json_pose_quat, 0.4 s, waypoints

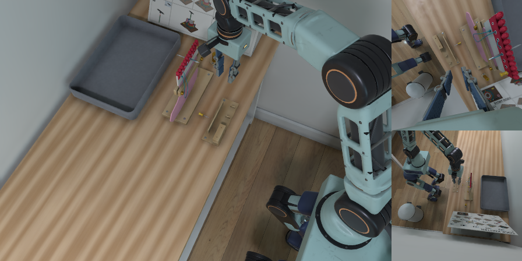R 473 -239 959, 1 -1 -100, 98 -19 1, 30. Base. Camera 262 346 1825, 22 -39 -89, -90 -44 -3
{"arm": {"position": [0.473, -0.239, 0.959], "rotation": [0.005, 0.772, 0.636, -0.001], "gripper": 0.030}, "base": [0.000, 0.000, 0.000]}

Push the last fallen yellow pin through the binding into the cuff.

{"arm": {"position": [0.471, -0.215, 0.930], "rotation": [0.025, 0.546, 0.837, -0.001]}}
